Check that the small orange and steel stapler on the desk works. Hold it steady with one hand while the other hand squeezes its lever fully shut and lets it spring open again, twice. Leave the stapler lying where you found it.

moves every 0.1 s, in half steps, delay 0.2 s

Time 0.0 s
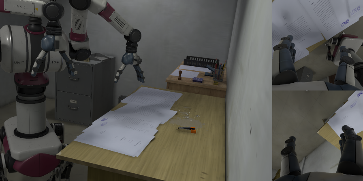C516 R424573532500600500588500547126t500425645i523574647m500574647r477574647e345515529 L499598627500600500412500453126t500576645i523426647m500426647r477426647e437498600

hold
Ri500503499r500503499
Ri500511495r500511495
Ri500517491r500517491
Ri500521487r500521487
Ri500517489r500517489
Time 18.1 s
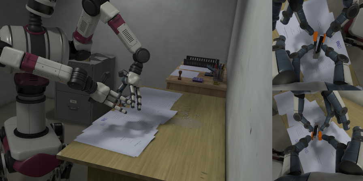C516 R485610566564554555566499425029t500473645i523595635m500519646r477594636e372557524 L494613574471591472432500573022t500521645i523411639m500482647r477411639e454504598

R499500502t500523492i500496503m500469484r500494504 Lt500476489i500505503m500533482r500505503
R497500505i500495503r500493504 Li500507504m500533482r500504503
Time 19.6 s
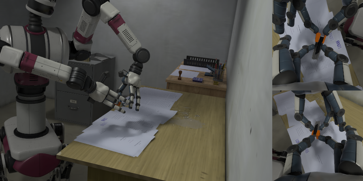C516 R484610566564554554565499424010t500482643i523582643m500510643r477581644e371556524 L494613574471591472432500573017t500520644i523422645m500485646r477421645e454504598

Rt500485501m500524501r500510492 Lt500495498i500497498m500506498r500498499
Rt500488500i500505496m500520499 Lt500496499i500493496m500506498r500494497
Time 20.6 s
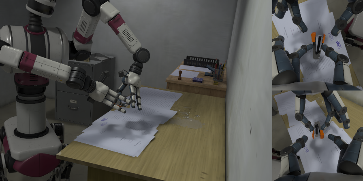C516 R483609565564554554565499424058t500462645i523603629m500538647r477603629e370555523 L494613574471591472431500573024t500522645i523407637m500480647r477408638e454504598

R497498498 Lt500497499r500494495
hold
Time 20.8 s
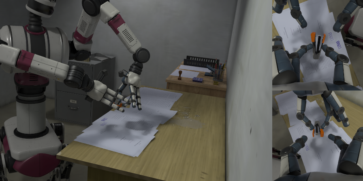C516 R482608563564554554565499424060t500461645i523603629m500538647r477603629e369554522 L494613574471591472431500573025t500522645i523404635m500479648r477406637e454504598

Li500499499
R497496498t500496500m500504500
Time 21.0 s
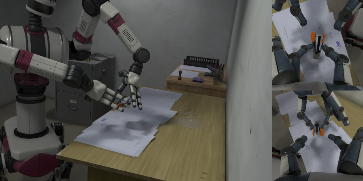C516 R481607563564554555566499424060t500460645i523603629m500538647r477603629e368554522 L494613574471591472431500573025t500522645i523402633m500479648r477404635e454504598

R483484486t500494500m500506500
R468470472t500494500e462488481 L502500501i500501500
R453454459 L512500501501492498500i500501501
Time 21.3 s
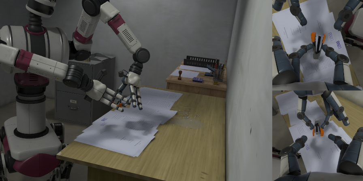C516 R481607563564554555566499424061t500460645i523603629m500539647r477603629e368554522 L494613574471591472431500573025t500522645i523402633m500479648r477403634e454504598

R445444454 L525500503503480500500
R448440456 L537500504504472498500
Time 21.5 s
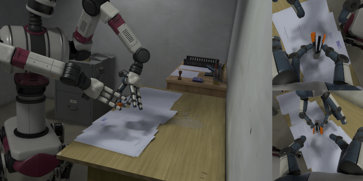C516 R478604560564554554565499424069t500456645i523603629m500543647r477603629e364552520 L494613574471591472431500573025t500522645i523402633m500479648r477403634e454504598

R456444462 L544500504503466495500
R466454469 L553500505503458495500e504512488
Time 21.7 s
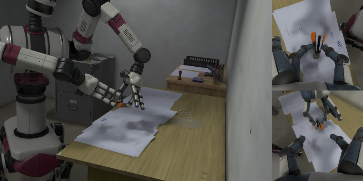C516 R472598555564554554565499424071t500455645i523603629m500544647r477603629e357549517 L497613574473592471427500568025t500522645i523402633m500479648r477403634e455504598

R475466480 L561500507505452496500
R487482491 L569500507508448496500
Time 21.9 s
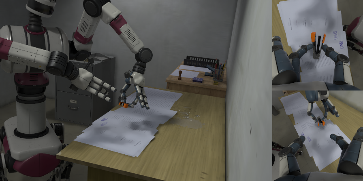C516 R467592551564554554565499424072t500454645i523603629m500544647r477603629e352546516 L501613575478593469419500559025t500522645i523403634m500479648r477403634e456505597

R497494498 L576500507510442497500
L579500507510440497500
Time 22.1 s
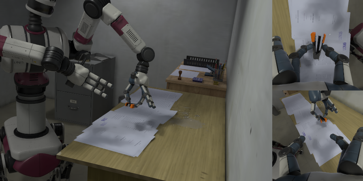C516 R464588548564554554565499424072t500454645i523603629m500544647r477603629e349544515 L508613575484593468410500544025t500522645i523403634m500479648r477403634e457507596

L579502507508440499500e514536473
R500500500 L579502507508440499500
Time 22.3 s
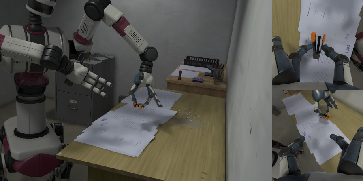C516 R464587548564554555565499424072t500454645i523603629m500544647r477603629e348543515 L516613576492595469403499524025t500522645i523403634m500479648r477403634e458509594

L579504507508438499500
L580506505510438500500
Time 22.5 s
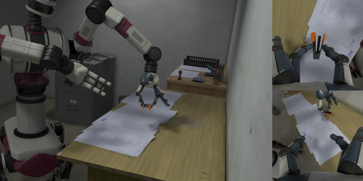C516 R464587548564554555565499424072t500454645i523603629m500544647r477603629e348543515 L525613577499596471400499502025t500522645i523403634m500479648r477403634e460513591

L580506505509440501500
L580510505508440503500
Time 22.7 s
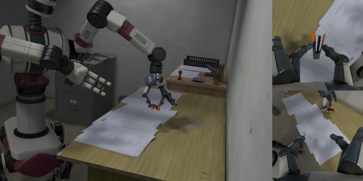C516 R464587548564554555566499424072t500454645i523603629m500544647r477603629e348543515 L533613578505597474402499479025t500522645i523403634m500479648r477403634e462517589

L580514508508438503500e542564486
L579518507507438505500e547572489
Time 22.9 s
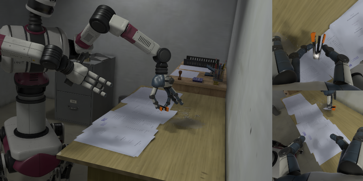C516 R464587548564554555565499424072t500454645i523603629m500544647r477603629e348543515 L542614579509597479409499458025t500522645i523403634m500479648r477403634e465522587

L577524505507438505500
L574534506505440506500
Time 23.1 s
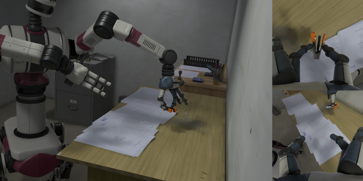C516 R464587548564554555565499424072t500454645i523603629m500544647r477603629e348543515 L551615579511598485421499438025t500522645i523403634m500479648r477403634e470529585

L570540505504440505500
L557546506502444504500
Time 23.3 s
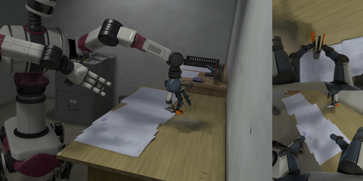C516 R464587548564554555565499424072t500454645i523603629m500544647r477603629e348543515 L559618580512599490437500422025t500522645i523403634m500479648r477403634e476537585

L544550504502448504500
L530552502501454506500
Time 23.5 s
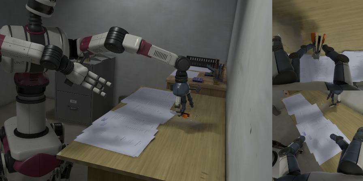C516 R464587548564554554565499424072t500454645i523603629m500544647r477603629e348543515 L566622581511599495456500410025t500522645i523403634m500479648r477403634e483545588

L522550501499462504500
L514546500499476502500
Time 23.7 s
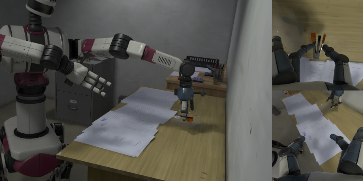C516 R464587548564554555565499424072t500454645i523603629m500544647r477603629e348543515 L571627582509600498474500403025t500522645i523403634m500479648r477403634e488552590

L508542499499486502500
L503536500
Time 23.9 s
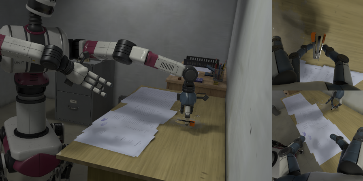C516 R464587548564554555565499424072t500454645i523603629m500544647r477603629e348543515 L574633582507600500489500401025t500522645i523403634m500479648r477403634e492558593

L502526501
L500512500
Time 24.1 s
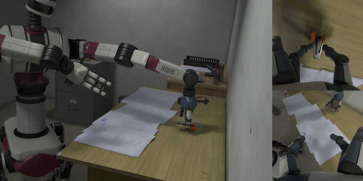C516 R464587548564554555566499424072t500454645i523603629m500544647r477603629e348543515 L575637582507600500494500400025t500522645i523403634m500479648r477403634e494562595

L500504500
hold
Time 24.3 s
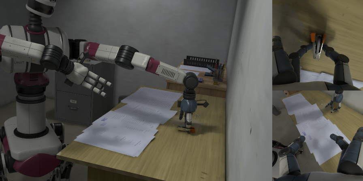C516 R464587548564554555566499424072t500454645i523603629m500544647r477603629e348543515 L575641582507600500495500400025t500522645i523403634m500479648r477403634e495564596

hold
Lt500498500m500503499r500499499
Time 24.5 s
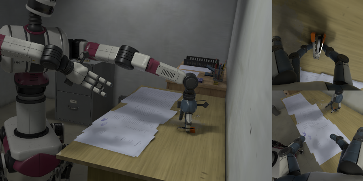C516 R464587548564554555566499424072t500454645i523603629m500544647r477603629e348543515 L575641582507600500495500400025t500522645i523403634m500479648r477403634e495564596

Lt500499500m500499500r500499500
Lt500502500m500498500
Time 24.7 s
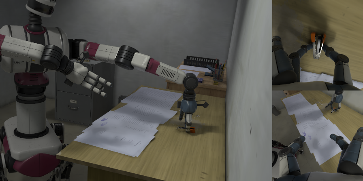C516 R464587548564554555566499424072t500454645i523603629m500544647r477603629e348543515 L575641582507600500495500400025t500522645i523403634m500480648r477403634e495564596

Lt500503500m500497500r500499499
Lt500504500m500497500r500500501
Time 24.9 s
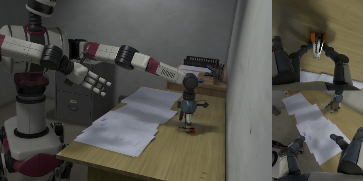C516 R464587548564554555566499424072t500454645i523603629m500544647r477603629e348543515 L575641582507600500495500400027t500523646i523403634m500479648r477404635e495564596

Lt500508499i500499499m500493499r500499499
Lt500505499i500497497m500494499r500497497
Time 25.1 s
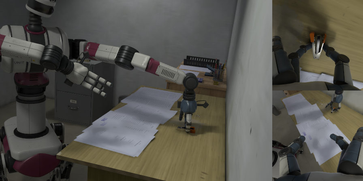C516 R464587548564554555566499424072t500454645i523603629m500544647r477603629e348543515 L575641582507600500495500400030t500524646i523403634m500477648r477403634e495564595

Li500496496m500497499r500496496
Lt500501500i500496497r500493494
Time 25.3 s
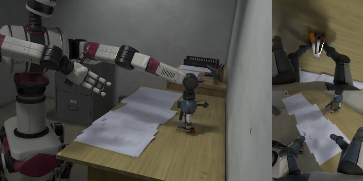C516 R464587548564554555566499425072t500454645i523603629m500544647r477603629e348543515 L575641582507600500495500400035t500527645i523403634m500474648r477403634e495564595

Li500497498
L500492500t500509500m500492500r500493494
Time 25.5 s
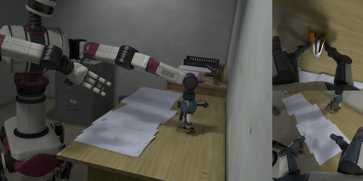C516 R464587548564554555566499425072t500454645i523603629m500544647r477603629e348543515 L575641582507600500495500400041t500530645i523401632m500471647r477404635e495564595

L500478500t500514500m500487500r500496497
L498462499e493482493
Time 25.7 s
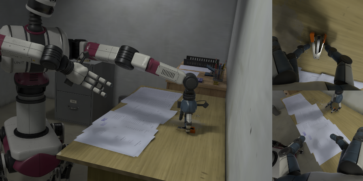C516 R464587548564554555566499424072t500454645i523603629m500544647r477603629e348543515 L575641582507600500495500400041t500530645i523398629m500471647r477401632e495564595

L498448499t500508500
L494438501
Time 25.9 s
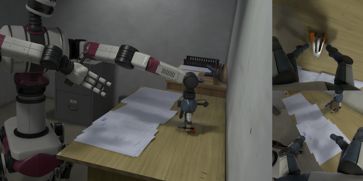C516 R464587548564554555566499424072t500454645i523603629m500544647r477603629e348543515 L575639582507600500495500400053t500536645i523398629m500465647r477398629e495562595

L492430501
L487430501
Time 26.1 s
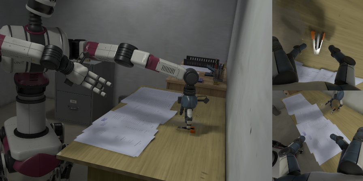C516 R464587548564554555566499425072t500454645i523603629m500544647r477603629e348543515 L575634582507600499495500400065t500542645i523398629m500459647r477397629e494560594

L487438501
L487450501
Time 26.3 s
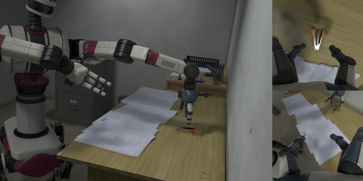C516 R464587548564554555566499425072t500454645i523603629m500544647r477603629e348543515 L574626582507600499495500400067t500543645i523398629m500459647r477397629e492555594

L487462501
L490474500
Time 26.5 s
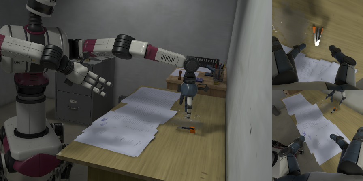C516 R464587548564554555566499425072t500454645i523603629m500544647r477603629e348543515 L572619582507600499495500400067t500543645i523398629m500459647r477397629e490550593

L496488499
hold
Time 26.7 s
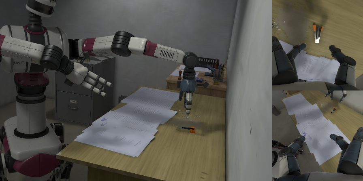C516 R464587548564554555566499425072t500454645i523603629m500544647r477603629e348543515 L571615582507600499495500400067t500543645i523398629m500459647r477397629e489547592

hold
hold
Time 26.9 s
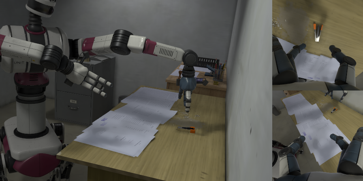C516 R464587548564554555566499425072t500454645i523603629m500544647r477603629e348543515 L570613582507600499495500400067t500543645i523398629m500459647r477397629e488546592

hold
hold
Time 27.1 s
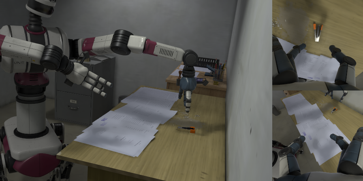C516 R464587548564554555566499425072t500454645i523603629m500544647r477603629e348543515 L570614582507600500495500400067t500543645i523398629m500459647r477397629e488546592

hold
hold
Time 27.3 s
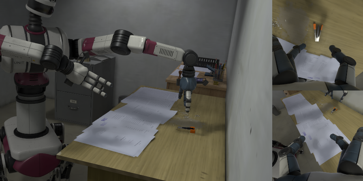C516 R464587548564554555566499425072t500454645i523603629m500544647r477603629e348543515 L570613582507600500495500400067t500543645i523398629m500459647r477397629e488546592

hold
hold
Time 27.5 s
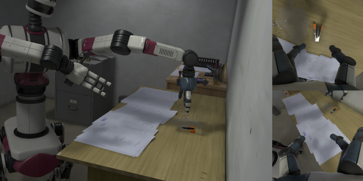C516 R464587548564554555566499424072t500454645i523603629m500544647r477603629e348543515 L570614582507600500495500400067t500543645i523398629m500459647r477397629e488546592

hold
hold
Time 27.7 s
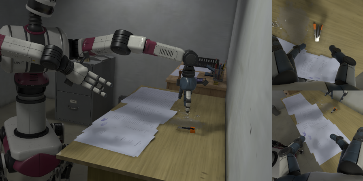C516 R464587548564554555566499424072t500454645i523603629m500544647r477603629e348543515 L570614582507600500495500400067t500543645i523398629m500459647r477397629e488546592

done
